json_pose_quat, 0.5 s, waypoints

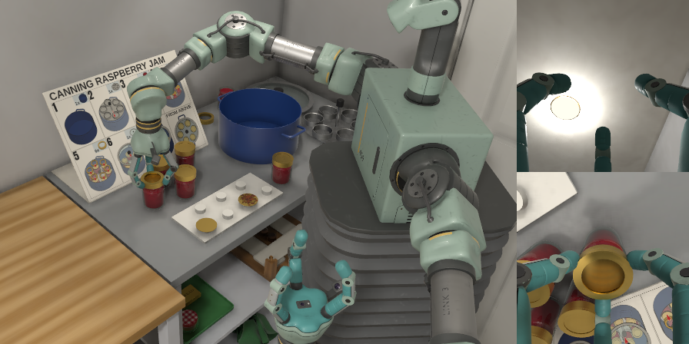R 579 -216 87, 0 0 -100, 96 -28 0, 52, tips 0 -34 146, 30 17 146, -29 17 146. L 300 391 394, 0 0 100, 12 -99 0, 71, tips 0 44 146, 38 -22 146, -38 -22 146. Base. Camera 441 919 926, -9 -81 -58, -100 8 6
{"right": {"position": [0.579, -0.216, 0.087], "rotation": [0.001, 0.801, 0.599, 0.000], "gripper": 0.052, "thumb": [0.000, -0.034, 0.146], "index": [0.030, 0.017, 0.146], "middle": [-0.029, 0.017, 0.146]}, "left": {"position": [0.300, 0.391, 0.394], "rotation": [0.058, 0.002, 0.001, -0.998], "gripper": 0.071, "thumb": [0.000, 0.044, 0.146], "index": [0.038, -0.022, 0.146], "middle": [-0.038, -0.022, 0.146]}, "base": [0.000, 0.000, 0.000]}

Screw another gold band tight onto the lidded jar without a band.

{"right": {"position": [0.578, -0.215, 0.083], "rotation": [0.001, 0.913, 0.407, -0.001], "gripper": 0.037, "thumb": [0.000, -0.018, 0.140], "index": [0.007, 0.006, 0.137], "middle": [-0.007, 0.004, 0.137]}, "left": {"position": [0.301, 0.392, 0.394], "rotation": [0.054, 0.003, 0.001, -0.999], "thumb": [0.000, 0.043, 0.146], "index": [0.037, -0.022, 0.146]}}
